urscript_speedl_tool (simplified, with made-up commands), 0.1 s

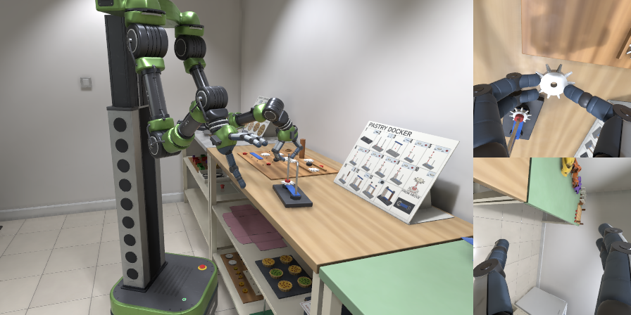R 40 256 871, 60 45 -66, 31 -89 -33, 126, tips 0 -75 146, 12 74 147, -12 74 147. L 223 389 1386, 3 100 1, 93 -3 36, 31, tips 0 24 129, 12 -23 130, -12 -25 131. Base. Camera 482, 0 26 96, 100 -1 0

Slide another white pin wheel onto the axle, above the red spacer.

right: speedl(in_tool([0.000, 0.000, 0.000, 0.00, 0.00, 0.00]), a=5)
right: rq_move(0)
right: set_thumb([0.000, 0.000, 0.000])
right: set_index([0.000, 0.000, 0.000])
right: set_middle([0.000, 0.000, 0.000])
left: speedl(in_tool([-0.160, -0.080, -0.129, -0.06, 0.01, -0.06]), a=5)
left: rq_move(224)
left: set_thumb([0.000, 0.000, 0.000])
left: set_index([0.000, 0.000, 0.000])
left: set_middle([0.000, 0.000, 0.000])
set_base([0.000, 0.000, 0.00])
